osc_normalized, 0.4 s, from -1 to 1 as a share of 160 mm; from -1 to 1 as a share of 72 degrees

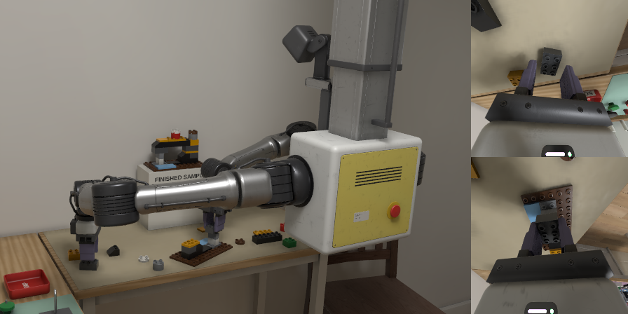R 409 171 75, 0 0 -100, -92 -40 0, 30. L 429 561 48, 0 0 -100, -88 48 0, 44. Base. Camera -1098 1057 734, 82 -52 -24, -52 -85 5

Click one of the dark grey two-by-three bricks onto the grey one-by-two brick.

[-0.002, -0.005, -0.051, 0.000, 0.000, 0.000, 1.00, -0.006, 0.001, -0.106, 0.000, 0.000, 0.000, 0.07, 0.000, 0.000, 0.000]
